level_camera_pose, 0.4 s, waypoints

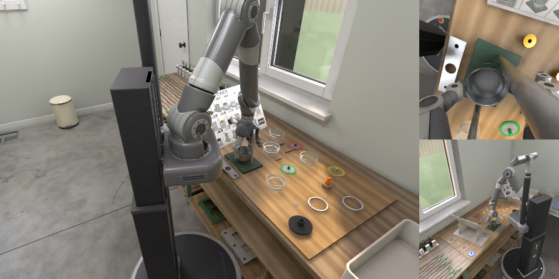R 171 704 1014, -1 100 0, 65 1 76, 79, tips 0 -57 176, 30 103 173, 0 45 178, -30 103 173. Base. Camera 780, 0 53 85, 100 0 0
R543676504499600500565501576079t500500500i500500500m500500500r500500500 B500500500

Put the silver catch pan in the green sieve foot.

R543677504500600500565500576064t500515499i500506496m500479496r500506496
